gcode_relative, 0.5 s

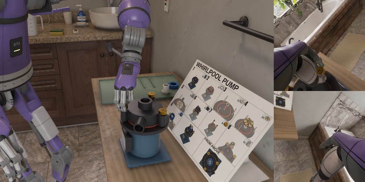R 391 -344 222, 0 0 -100, 100 0 0, 96, tips 15 -12 123, 21 106 124, 4 106 125, -13 107 122. L 486 12 202, 0 1 -100, -30 96 1, 18, tips 16 -29 124, 24 -62 124, 6 -63 125, -10 -43 56. Base. Camera 828 -572 596, -40 80 -45, 89 45 1

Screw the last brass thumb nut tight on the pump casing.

T2 G91 G1 X1.0 Y-0.1 Z-0.3 A0.1 B0.1 C9.2 S24.4
T2 M100 (thumb) 1.8 16.3 4.2
T2 M100 (index) 0.5 -6.1 1.4
T2 M100 (middle) 0.1 -9.0 1.8
